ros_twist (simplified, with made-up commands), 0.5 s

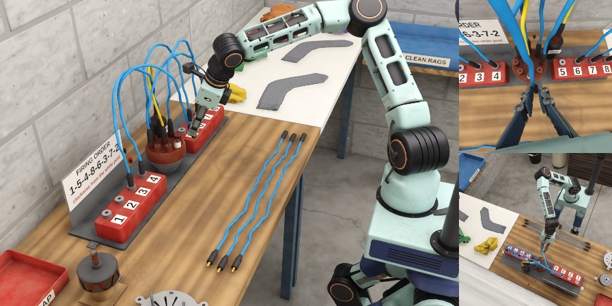R 624 -16 167, 42 -7 -91, 17 -97 15, 14. Base. Camera 52 1094 924, 32 -76 -56, -93 -38 -2

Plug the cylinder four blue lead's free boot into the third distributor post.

twist: {linear: {x: 0.116, y: 0.095, z: 0.028}, angular: {x: 0.25, y: -0.44, z: -0.24}}
gripper: {position: 0.000}
cmd_vel: {linear: {x: 0.000, y: 0.000}, angular: {z: 0.000}}
